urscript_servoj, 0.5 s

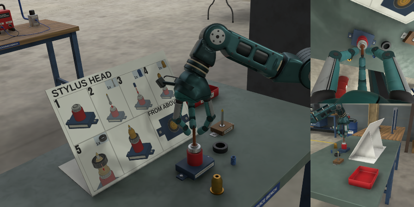R joints -41 43 75 21 -84 150, 475 403 993, 0 0 -100, -25 -97 0, 21, tips 0 -19 152, 16 9 152, -16 9 152. Torso joints 724. Camera -39 997 1448, 67 -60 -43, -69 -71 -8
servoj([-0.7236, 0.7475, 1.3129, 0.3723, -1.4655, 2.6220])
rq_move(219)
set_thumb([0.000, -0.019, 0.152])
set_index([0.016, 0.009, 0.152])
set_middle([-0.016, 0.009, 0.152])
set_torso([0.724])

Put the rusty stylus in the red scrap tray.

servoj([-0.7233, 0.7216, 1.2922, 0.3757, -1.4157, 2.6026])
rq_move(248)
set_thumb([0.000, -0.009, 0.152])
set_index([0.009, 0.005, 0.152])
set_middle([-0.009, 0.005, 0.152])
